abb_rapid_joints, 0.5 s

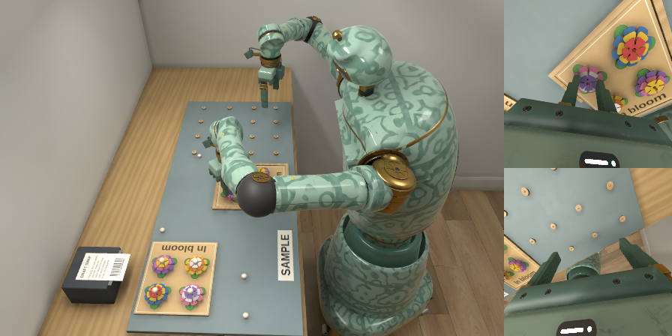R joints 117 72 -76 133 -121 133 33, 405 -295 141, -1 -1 -100, -32 -95 1, 110. L joints 122 22 -104 101 130 -97 52, 520 66 46, -1 3 -100, -81 -58 -1, 31. Torso joints 149. Base. Camera 407 907 924, 4 -73 -68, -100 -4 -2
T_ROB_R: MoveAbsJ [117.1,71.6,-75.6,132.6,-121.1,132.7,33.5], vmax, fine, tool0;
T_ROB_R: g_MoveTo 109.7;
T_ROB_L: MoveAbsJ [121.6,21.7,-103.9,101.2,129.5,-96.5,52.1], vmax, fine, tool0;
T_ROB_L: g_MoveTo 30.6;
Set_torso [148.6];
Set_base [0.0,0.0,0.0];

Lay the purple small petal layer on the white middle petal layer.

T_ROB_L: g_MoveTo 45.6;
Set_base [0.0,-0.1,0.0];
